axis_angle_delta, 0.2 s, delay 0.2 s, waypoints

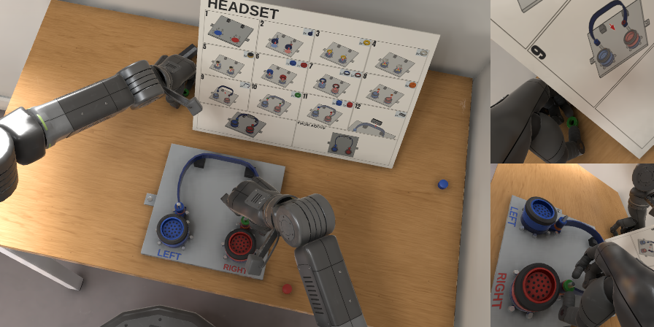R 398 -158 44, 0 -1 -100, 47 88 0, 12, tips 18 28 107, 18 64 108, 7 44 67, -10 41 59, -22 40 53. L 657 33 -4, 1 0 -100, -97 26 0, 6, tips 17 -31 107, 18 -60 108, 6 -43 75, -10 -40 66, -22 -39 59. Base. Camera 116 -204 1083, 35 6 -93, 21 -98 1

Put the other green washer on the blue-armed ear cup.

right position: 0.1 0.0 0.3; rotation: 0.98 0.19 0.02 0.4; gripper: 1.4; thumb: 0.0 -0.2 0.0; index: -0.1 0.3 0.0; middle: 0.0 0.0 0.7; ring: 0.0 0.0 0.3; little: 0.0 -0.1 0.5
left position: 0.0 0.1 0.1; rotation: 0.25 -0.33 0.91 0.1; gripper: 0.2; thumb: 0.1 -0.3 -0.2; index: 0.1 0.4 -0.2; middle: 0.0 0.0 -0.2; ring: 0.0 0.0 -0.3; little: 0.1 0.0 -0.3
base: 0.0 0.0 0.0
